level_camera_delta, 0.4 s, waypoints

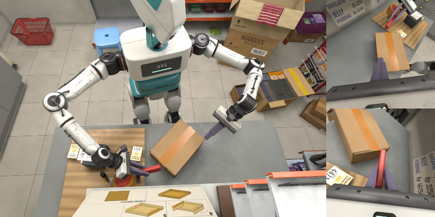R -75 1006 160, 72 68 -13, 19 -38 -91, 22. L 232 904 313, -51 80 -31, -73 -22 65, 0. Base. Camera 1124, 1 89 46, 100 -1 0

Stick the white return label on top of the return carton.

R455547445518503515478 L451496525495501487501 B500500500
